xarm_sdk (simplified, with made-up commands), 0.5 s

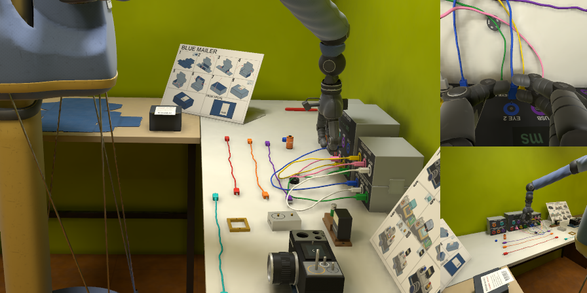R 793 -297 95, 8 6 -99, 16 98 7, 6, tips 0 -17 160, 15 6 160, -15 15 161. Base. Camera 89 -1874 640, 21 93 -31, 98 -22 3
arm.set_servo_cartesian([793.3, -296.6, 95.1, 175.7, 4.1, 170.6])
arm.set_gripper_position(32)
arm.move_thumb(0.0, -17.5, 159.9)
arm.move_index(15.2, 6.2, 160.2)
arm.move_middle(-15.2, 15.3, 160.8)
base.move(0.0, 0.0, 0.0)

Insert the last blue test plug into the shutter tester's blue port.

arm.set_servo_cartesian([803.8, -295.9, 94.1, 175.7, 4.1, 170.1])
arm.set_gripper_position(0)
arm.move_thumb(0.0, -4.3, 152.5)
arm.move_index(15.2, -2.9, 155.0)
arm.move_middle(-15.2, 5.1, 155.5)
